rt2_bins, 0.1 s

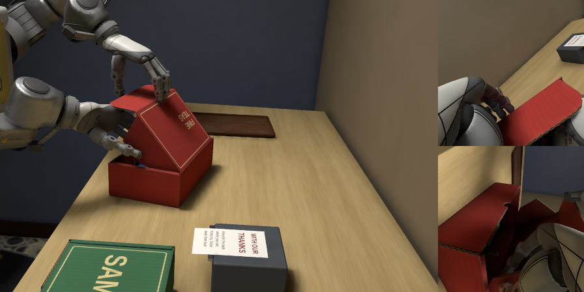R 623 -119 109, 87 0 -50, 2 100 5, 6, tips 17 41 132, 22 63 134, 6 63 134, -11 63 131. L 574 -11 193, 19 0 -98, -98 -2 -19, 80, tips 11 -3 134, 25 -100 135, 7 -100 135, -12 -99 131. Base. Camera 1029 -963 473, -25 90 -35, 96 29 6

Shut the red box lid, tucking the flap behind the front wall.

0 125 128 129 122 131 133 232 128 126 128 128 128 128 128 129 128 128 130 128 128 128 128 128 128 128 60 128 128 128 128 128 128 128 128 128 128 128 128 128 128 128
